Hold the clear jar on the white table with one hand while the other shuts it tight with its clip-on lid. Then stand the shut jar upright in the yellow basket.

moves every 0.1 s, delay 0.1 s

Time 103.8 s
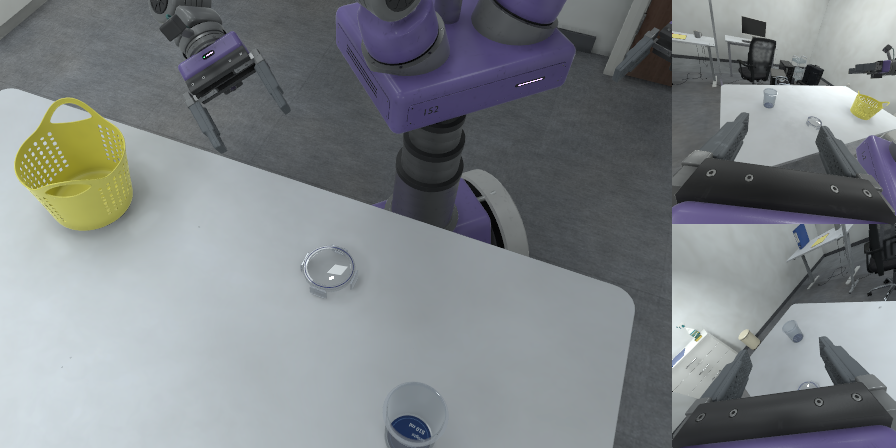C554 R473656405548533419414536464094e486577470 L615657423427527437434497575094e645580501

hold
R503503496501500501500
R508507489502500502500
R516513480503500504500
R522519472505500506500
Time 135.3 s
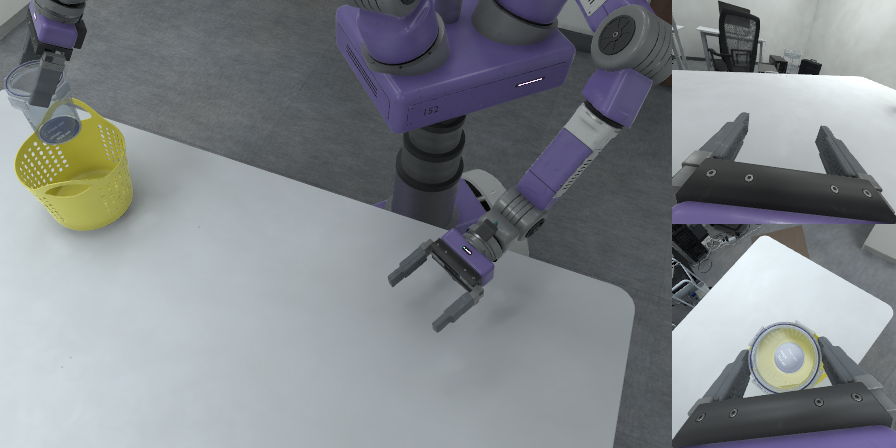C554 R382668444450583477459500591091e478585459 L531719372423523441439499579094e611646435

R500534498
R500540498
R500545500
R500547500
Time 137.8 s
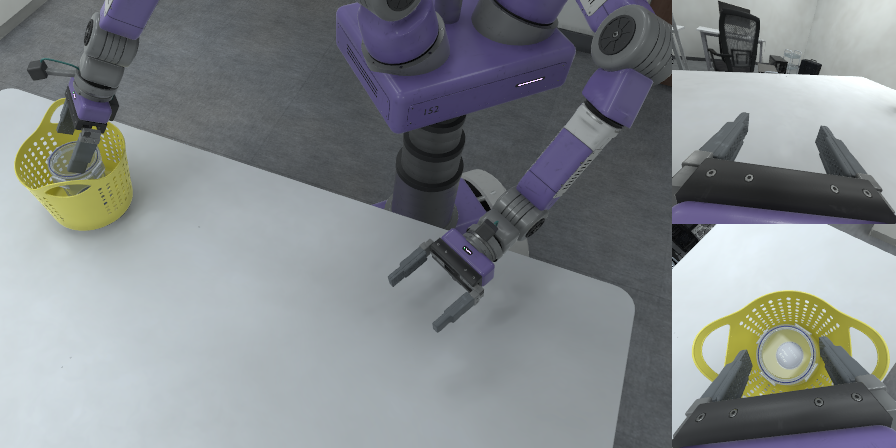C554 R384705444449583477459500591094e463600455 L531719372423523441439499579094e611646435

R508461504
R508463503
R506472503
R503483502
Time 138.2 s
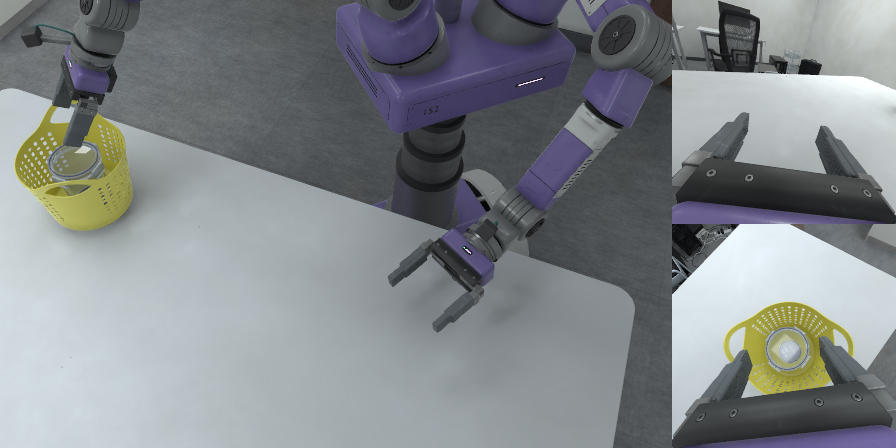C554 R387690445449583477459500591094e471589459 L531719372423523441439499579094e611646435

hold
hold
hold
R500500500
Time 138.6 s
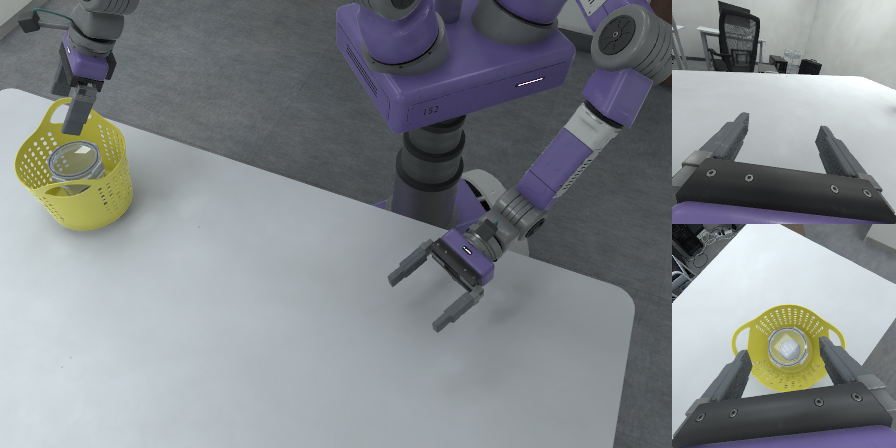C554 R388685446449583477459500591094e474587460 L531719372423523441439499579094e611646435

hold
hold
hold
hold
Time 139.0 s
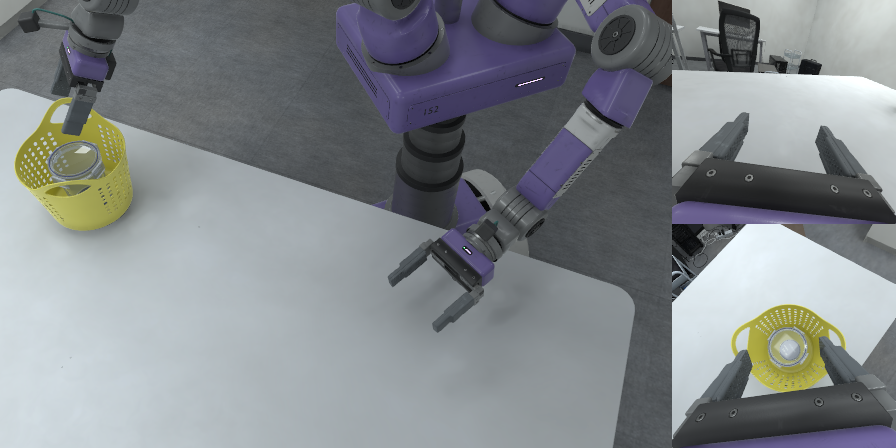C554 R388685446449583477459500591094e474587460 L531719372423523441439499579094e611646435

hold
hold
hold
hold
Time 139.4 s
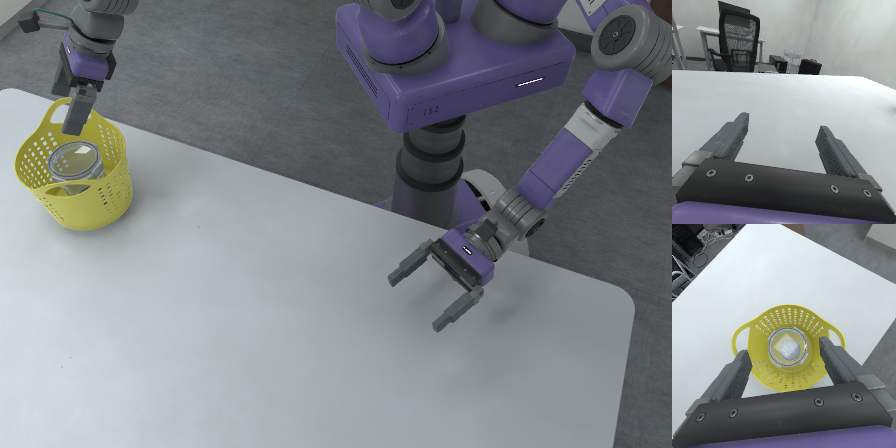C554 R388685446449583477459500591094e474587460 L531719372423523441439499579094e611646435

done
